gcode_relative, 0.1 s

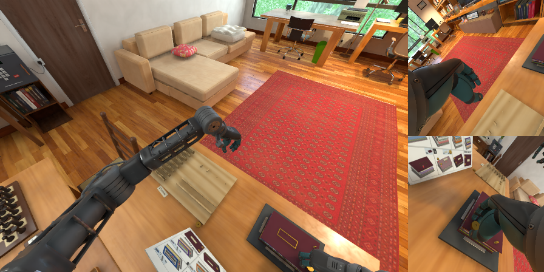R 386 -332 73, 1 0 -100, 25 97 0, 27, tips 15 26 124, 24 68 125, 6 69 124, -10 42 57. L 645 72 280, -2 3 -100, -73 68 3, 20, tips 15 -29 125, 24 -64 126, 6 -65 125, -10 -41 66. Base. Camera 233 28 818, 62 24 -75, 36 -93 0

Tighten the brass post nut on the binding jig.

T1 G91 G1 X0.3 Y0.8 Z0.2 A0.0 B0.0 C11.6 S31.0
T1 M100 (middle) 1.0 0.5 1.0
T1 M100 (ring) 0.0 -0.5 1.8
